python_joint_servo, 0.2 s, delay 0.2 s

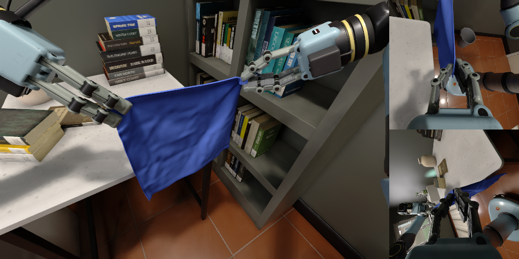R joints 27 -9 98 52 -105 -156, 494 4 944, 4 85 -52, 6 -52 -85, 3. L joints -5 53 138 -98 72 -8, 332 189 943, 21 -67 -71, -78 -55 30, 3. Torso joints 417. Head 15 42. Camera 155 22 1100, 72 19 -67, 26 -97 0
right.servo_j([0.471, -0.153, 1.713, 0.915, -1.833, -2.724])
right.gripper.move(0.003)
left.servo_j([-0.089, 0.929, 2.410, -1.711, 1.262, -0.138])
left.gripper.move(0.003)
torso.move(0.417)
head.move(0.262, 0.732)

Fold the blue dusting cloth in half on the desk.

right.servo_j([0.512, -0.162, 1.623, 0.939, -1.819, -2.740])
right.gripper.move(0.000)
left.servo_j([-0.080, 0.951, 2.388, -1.716, 1.247, -0.182])
left.gripper.move(0.000)
